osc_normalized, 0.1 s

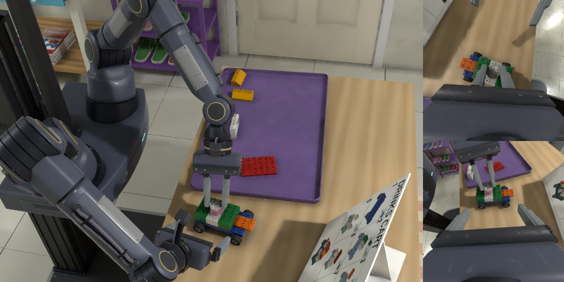R 449 -308 119, 15 81 -57, 98 -19 0, 110. L 454 -189 86, 4 -58 -81, -100 -7 0, 31. Base. Camera 691 -958 1093, -21 68 -71, 97 22 -7

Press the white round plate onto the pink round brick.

[0.000, 0.000, 0.000, 0.000, 0.000, 0.000, -1.00, 0.002, 0.001, 0.013, 0.000, 0.000, 0.000, 1.00, 0.000, 0.000, 0.000]
